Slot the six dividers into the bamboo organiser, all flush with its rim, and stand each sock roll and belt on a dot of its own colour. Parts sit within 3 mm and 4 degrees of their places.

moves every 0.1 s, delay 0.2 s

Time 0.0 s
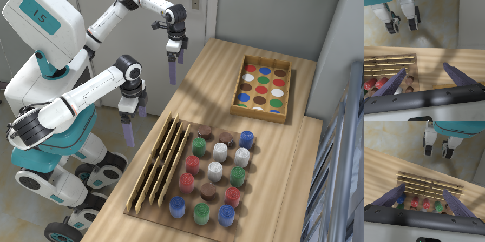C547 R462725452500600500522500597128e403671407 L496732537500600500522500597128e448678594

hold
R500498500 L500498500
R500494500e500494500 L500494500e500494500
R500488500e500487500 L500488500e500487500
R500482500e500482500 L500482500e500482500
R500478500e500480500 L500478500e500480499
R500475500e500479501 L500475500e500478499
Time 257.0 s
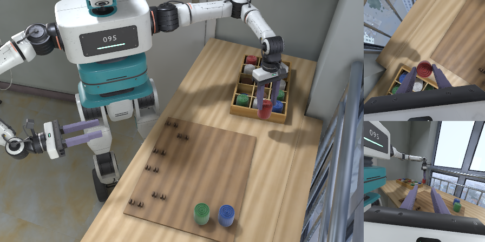C547 R431723453594500533533500406044e313696476 L587749506505599487408500461053e560685587

L523501551
L523500550
L523500550e487508519
L523500550e488508516
L522500550501499500500e489507513
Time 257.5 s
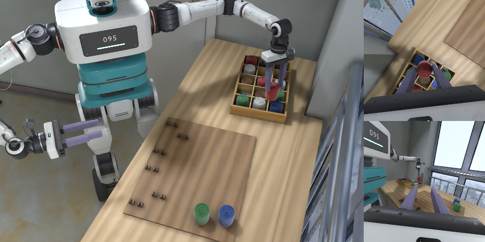C547 R431723453594500533533500406044e313696476 L600749534505599486408499461053e552691604

L523500550
L523501551
L523501550
L522504549e497502503
L521508545
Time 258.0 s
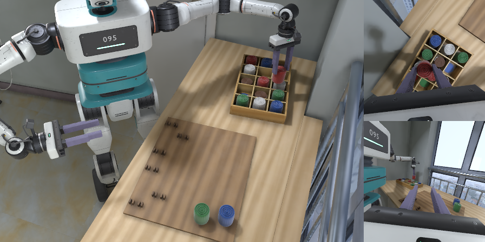C547 R431723453594500533533500406044e313696476 L612749562505599486408499460053e546694611

L515513532
L509515519501499499500
L504510508
L502503502
hold
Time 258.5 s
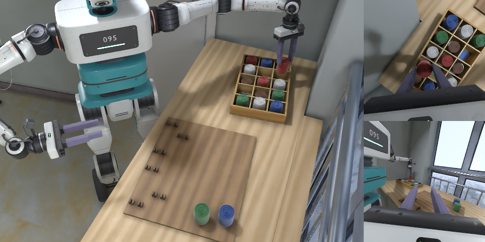C547 R431723453594500533533500406044e313696476 L621754582505599487409499459053e546694611

hold
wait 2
L500509499
L500519499
L500525499
L500527500e499509499
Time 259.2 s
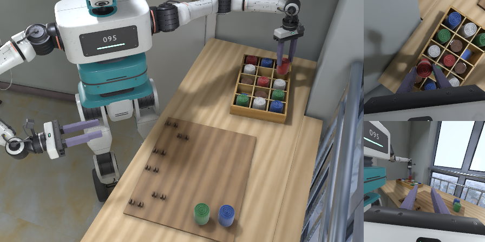C547 R431723453594500533533500406044e313696476 L622757583506599487409500459053e546694611

L500525500e499510498
L500521500
L500516500
L500511500
hold
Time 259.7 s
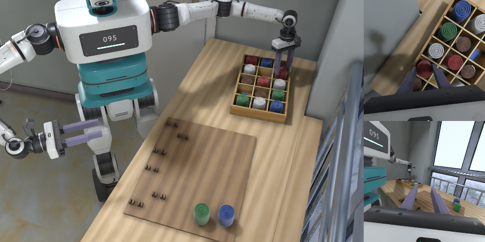C547 R431723453594500533533500406044e313696476 L622770583506599487409500459053e546698610

L500501500
hold
hold
L500500500500500500514
hold
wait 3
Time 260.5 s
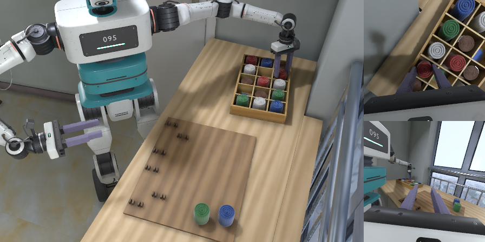C547 R431723453594500533533500406044e313696476 L622773582506599487409500459053e545699610

L500500500
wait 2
L500489500
L499478498
L492471487500501500500e497496505
L485469475e496497506
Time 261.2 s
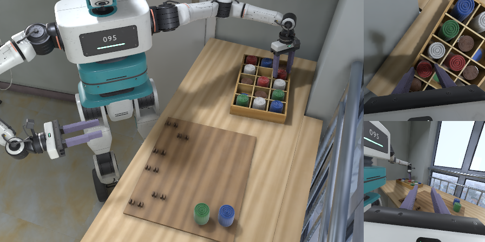C547 R431723453594500533533500406044e313696476 L622771582506599487409500459067e545698610

L480474464499501500500e498498504
L476482457499502500500e498498503
L474487455499502500500
L473490454499502501500e504499496
L474491453499502501500e506501493
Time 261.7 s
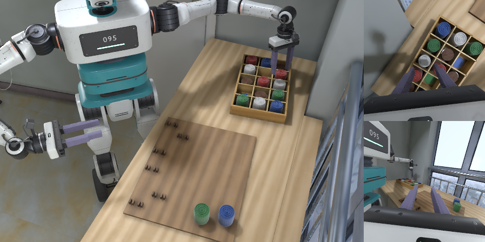C547 R431723453594500533533500406044e313696476 L613757568507599486408501461067e543696613

L474492453e508499491
L474492453498502500500e509496490
L473493453e511496487
L473494453498502501500e513494484
L474494453499502500500e515493480
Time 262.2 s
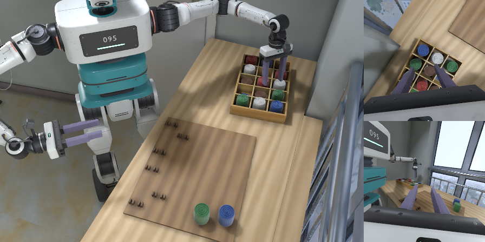C547 R431723453594500533533500406044e313696476 L599752542507599485407501464067e547695610

L474495454499502500500
L474495453498502500500
L473497453498502500500
L473497453499502500500
L473498454499502500500
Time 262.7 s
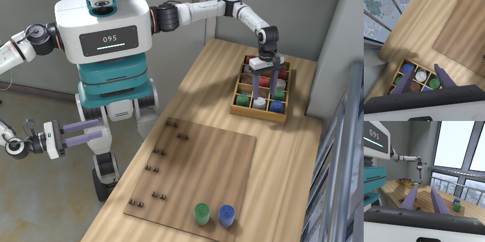C547 R431723453594500533533500406044e313696476 L584749516506598483406500467067e555690598

L474499453498502500500
L474499453498502500500
L473499454499502500500
L473500453499502500500
L474501453498502500500e502483454
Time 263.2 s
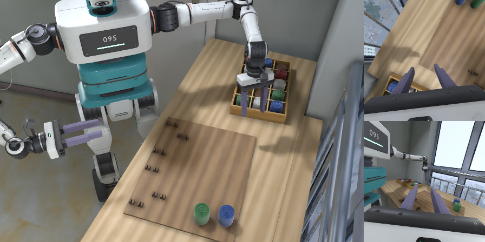C547 R431723453594500533533500406044e313696476 L569748490506598481404500470067e563682578

L474502453e499484453
L474501453498502500500
L473504454
L474504453498502500500
L474505453
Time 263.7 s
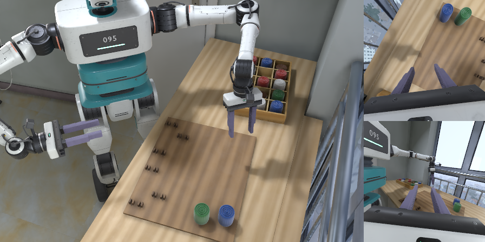C547 R431723453594500533533500406044e313696476 L554749465506598480404500474067e563674552

L474506454499502499500
L474506454498502499500
L474506453498502500500
L474507454498502500500
L474508454
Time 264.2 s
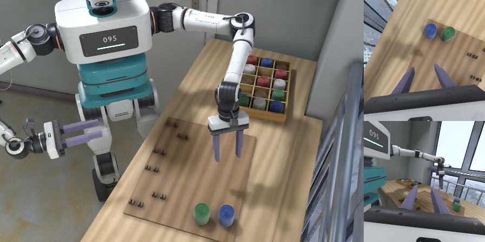C547 R431723453594500533533500406044e313696476 L539752439505597478403500477067e554673526

L475510453498502499500
L475511454498502499500
L476513455498502499500
L478514458
L484516469
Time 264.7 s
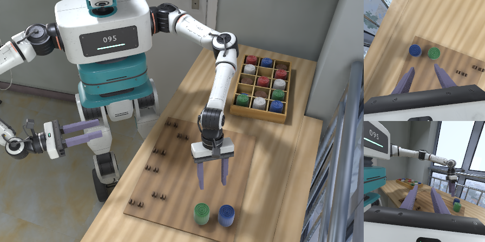C547 R431723453594500533533500406044e313696476 L524757414505597476402500480067e536679502

L490515480498501500500
L497509490
hold
hold
L501500500500500499500
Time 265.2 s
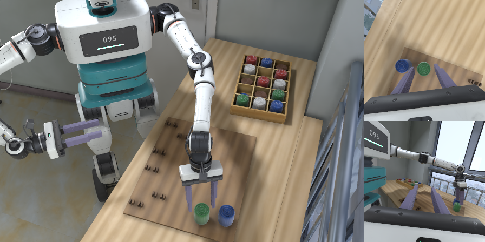C547 R431723453594500533533500406044e313696476 L516765399504597475402499482067e516688491

hold
hold
L501507501
L502515501
L502518501
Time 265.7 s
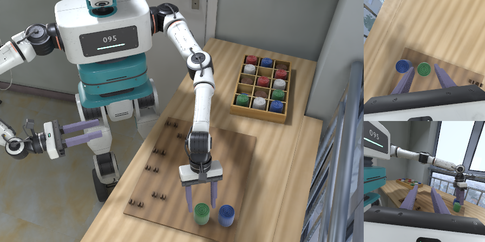C547 R431723453594500533533500406044e313696476 L516765399505597475402500482067e516688490

L501515501
L501508500
L500503500
hold
L500500500
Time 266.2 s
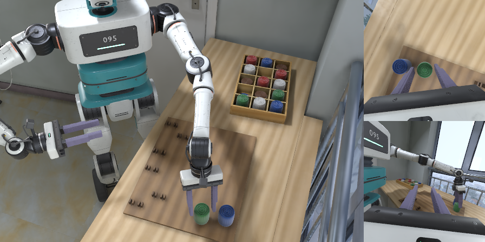C547 R431723453594500533533500406044e313696476 L517772400505597475402500482067e515692490

L500500500500500500483
hold
hold
hold
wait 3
L500500500500500500497
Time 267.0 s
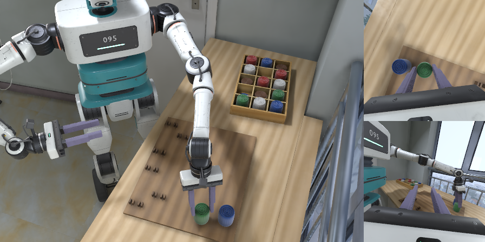C547 R431723453594500533533500406044e313696476 L517772400505597475402500482053e515692490

L500500500500500500497
L500500500500500500497
L500500500500500500497
hold
L500500500500500500497
L500500500500500500497
L500500500500500500497
L500500500500500500497
L500500500500500500497
L500498500500500500497
L500489500500500500497
L500476500
L500462500
L501454503
L507460516500499500500e528469514
L514472530
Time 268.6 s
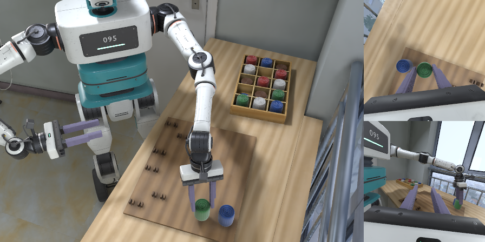C547 R431723453594500533533500406044e313696476 L517762399505596474402500482053e518686491

L520484541501498501500
L522493548501498501500
L522499551501498501500
L523500552501497501500
L524501551
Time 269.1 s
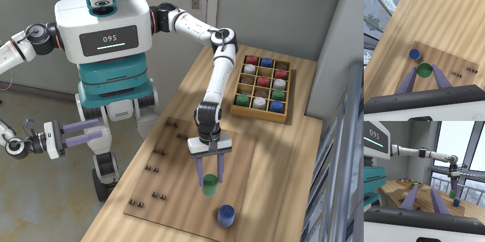C547 R431723453594500533533500406044e313696476 L525748416506596474402500479053e540673506

L523502551501498500500
L523501551501497500500
L523501551
L524501551501498500500
L524502551501497500500
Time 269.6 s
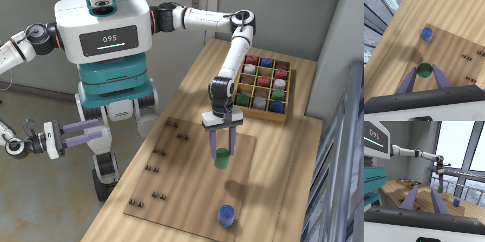C547 R431723453594500533533500406044e313696476 L537748444507596474403500475053e557672532

L523501550
L523501551501498500500
L524500551501497500500
L524500550501497500500
L523501550501498500500
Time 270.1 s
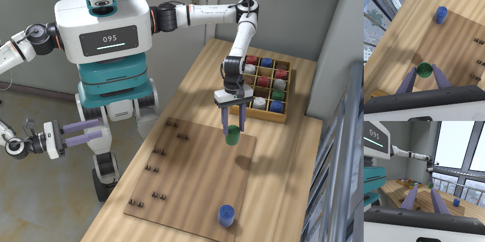C547 R431723453594500533533500406044e313696476 L550748472508596474404500471053e564677562

L523501550501498500500
L523501550501497500500e482524549
L523500550e479525546
L523500550501498500500
L523501551501497500500
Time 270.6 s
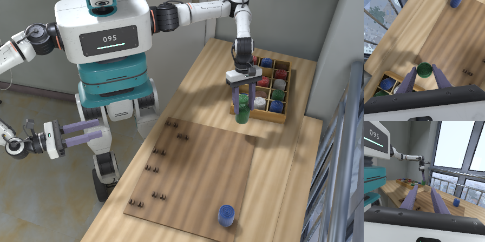C547 R431723453594500533533500406044e313696476 L563748499509596475406500466053e558688592

L523501550501497500500
L523501550501498500500e473514530
L523500550501498500500e473515526
L524500550501497500500e474512523
L523500550501497500500e476507520
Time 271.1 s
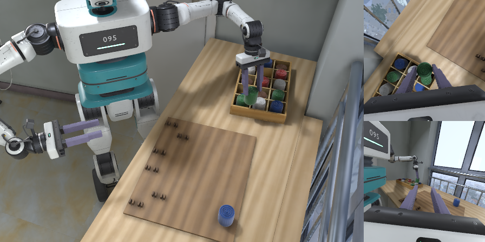C547 R431723453594500533533500406044e313696476 L576748527510596475407500463053e544698613

L523500550501497500500e479505516
L523500550e481503514
L523500550500498500500e484502511
L523501550500497499500e486502509
L523501550501497499500e491499506
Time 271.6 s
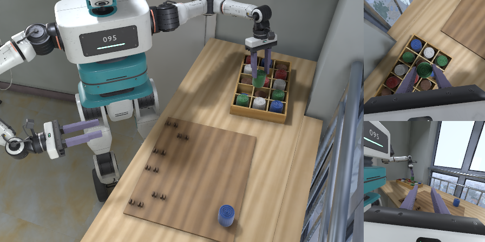C547 R431723453594500533533500406044e313696476 L589748555510597476409499458053e531702623

L523504549501497500500e494499504
L522507547
L517512536501498499500
L510515521
L505512509
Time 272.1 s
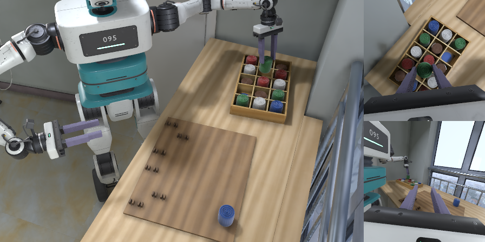C547 R431723453594500533533500406044e313696476 L601750582511596476411499455053e526702626

L502505503
hold
hold
hold
hold
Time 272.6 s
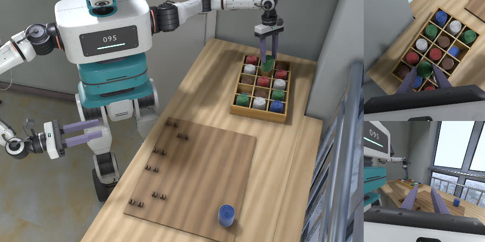C547 R431723453594500533533500406044e313696476 L604755588512597477412500453053e526703626

L499509499
L499518499e499509498
L500525499
L500527500
L499525501
L499522500
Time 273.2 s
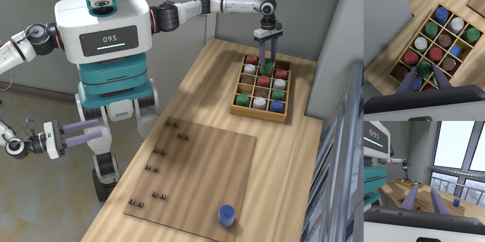C547 R431723453594500533533500406044e313696476 L604762587512597477412500453053e525705626

L500516500
L501510500e499506498
L500505500
hold
hold
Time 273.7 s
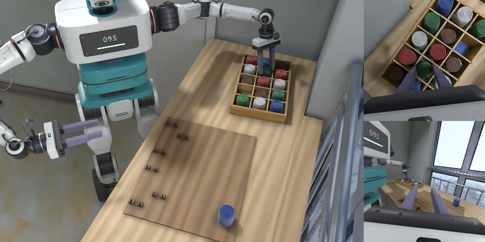C547 R431723453594500533533500406044e313696476 L604772588512597477412500453053e524709625

L500501500500500501514
hold
hold
L499501500500500500500
hold
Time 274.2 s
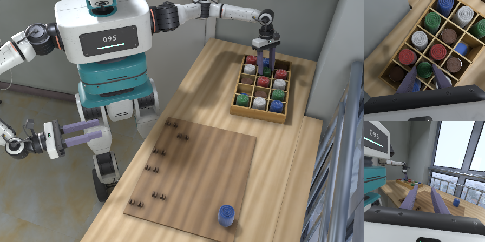C547 R431723453594500533533500406044e313696476 L604773588512597477412500453054e524709625

L500499500
hold
hold
hold
L500489500
L500477498
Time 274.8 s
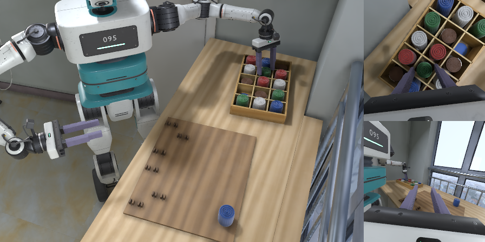C547 R431723453594500533533500406044e313696476 L604773588512597477412500453067e524709625

L496470485e502494501
L490470471500501500500
L486475459499501500500
L484482453499501500500
L483487451499502500500e511500493
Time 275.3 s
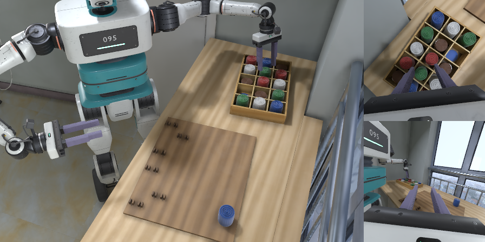C547 R431723453594500533533500406044e313696476 L601760579512596477411500454067e525706626

L483490449499502500500e513502491
L483491449e516499489
L483491449498502500500e518496488
L483492449e520495486
L483494449499502500500e523495482
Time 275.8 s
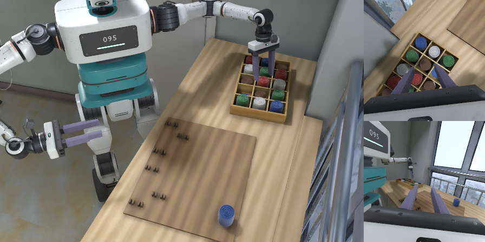C547 R431723453594500533533500406044e313696476 L591753551513596475410500456067e531705622

L483494449e525492479
L483494449498501500500e525490477
L482495449498502500500e525487475
L482496448e526485471
L483496448498502500500
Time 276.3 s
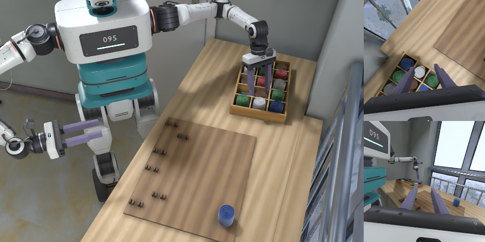C547 R431723453594500533533500406044e313696476 L582750523512596473409500458067e544700611

L483497448
L483499449499501499500
L483499449499502499500
L483499449498502500500
L483500449498502500500
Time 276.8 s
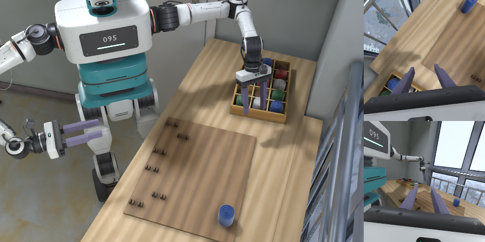C547 R431723453594500533533500406044e313696476 L572748495513595472408501461067e558689591

L483502448
L483502448498501499500e503477447
L483502448498502499500e499481449
L483502449e495486449
L483505449498502500500e492492450
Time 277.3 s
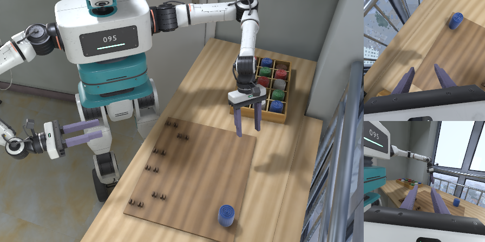C547 R431723453594500533533500406044e313696476 L561749463512594469407500464067e564674557

L483505448e488494450
L483505448498502499500e485498451
L484506449e481500451
L484507449498501500500
L484508449498502500500
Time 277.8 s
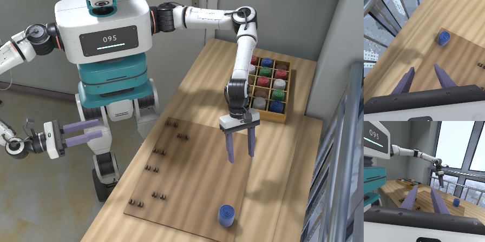C547 R431723453594500533533500406044e313696476 L552752438512594468406500467067e558671534

L484509449498502499500
L484510449
L485512450498501499500
L486515454498502499500
L490516466
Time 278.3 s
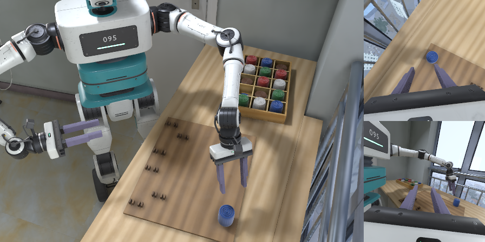C547 R431723453594500533533500406044e313696476 L542757410511593466405500469067e542676508

L495515479
L500509490
L501503497
L501500499499500500500
hold
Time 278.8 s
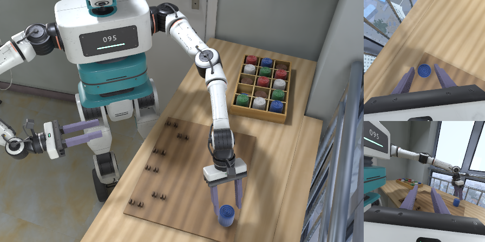C547 R431723453594500533533500406044e313696476 L538764397511593465405500470067e524687494

L501502500
L501508501
L502515502
L502517502
L500516501
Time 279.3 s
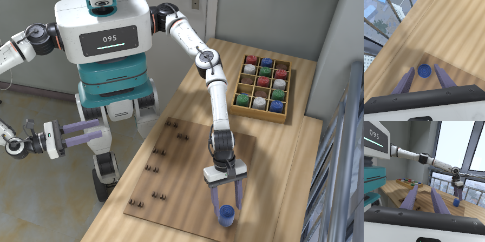C547 R431723453594500533533500406044e313696476 L538766397511593464405500470067e524688494

L500509500
hold
L500500500
L500500500
L500500500500500500483
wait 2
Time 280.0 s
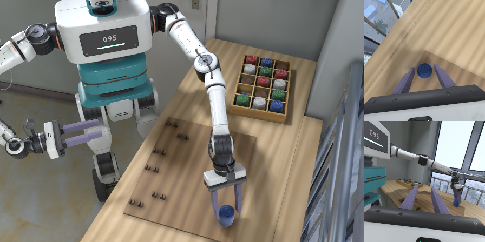C547 R431723453594500533533500406044e313696476 L539772397511593464405500470067e523692494

hold
hold
hold
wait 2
L500489500
L500476500
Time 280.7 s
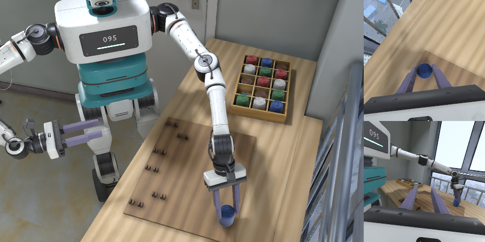C547 R431723453594500533533500406044e313696476 L539772397511593464405500470053e523692494

L500463500
L501456503
L505459515500501500500
L510469530500502500500
L515482543500503500500
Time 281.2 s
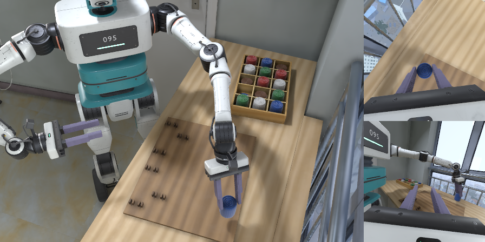C547 R430723453594500533533500406044e313696476 L539753400511592464404500471053e531679499

L516493549501504501500e541482546
L516499551501504501500
L515501552501503501500
L515502552501503501500
L515502552501504500500
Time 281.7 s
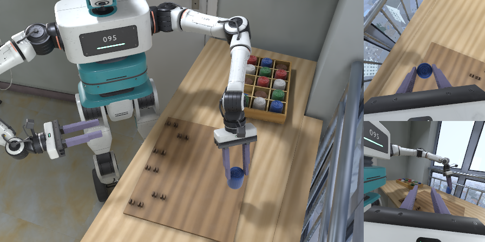C547 R431723453594500533533500406044e313696476 L547748423509592463403500476053e549671518

L514502552501504500500
L514501552501503501500
L514501552501503501500
L513502552501504500500
L512501552501504500500
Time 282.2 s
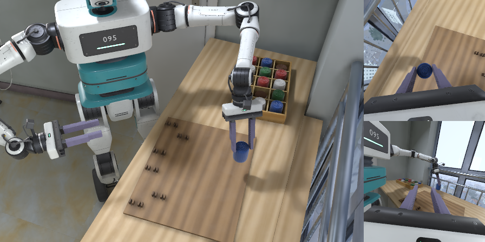C547 R431723453594500533533500406044e313696476 L555748451507592462402500482053e562673547

L512501553501503500500
L512501553501503500500
L512501553501504501500
L512501552501504501500e484524551
L511501553501503500500e480527548
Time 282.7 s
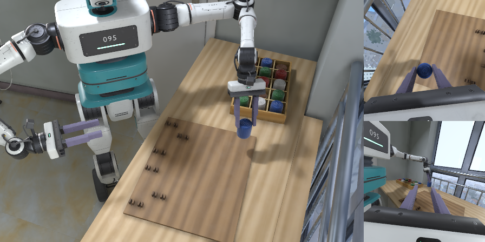C547 R431723453594500533533500406044e313696476 L562748479505592462401500488053e563682577

L510501553501503500500e475529547
L510501553501504500500
L509502553501504500500
L509502554501503500500e468518535
L509501554501503500500e467517531
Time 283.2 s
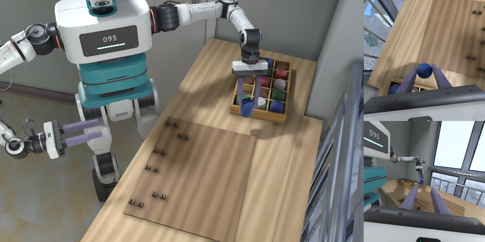C547 R431723453594500533533500406044e313696476 L568748508502592461400500495053e551696604

L509501554501503501500e467514527
L508501554501503501500e468509524
L507502553501504500500e469507521
L507505552501504500500e470506518
L507509548e473504515
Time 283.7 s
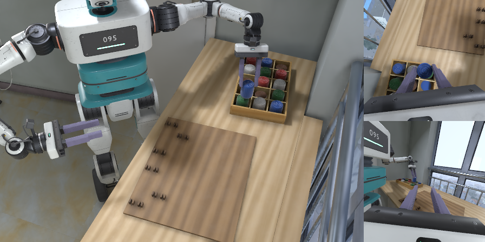C547 R431723453594500533533500406044e313696476 L572748537500592462400500501053e532705621

L505514535501502500500e481502510
L503516520e488503505
L501511509
hold
hold
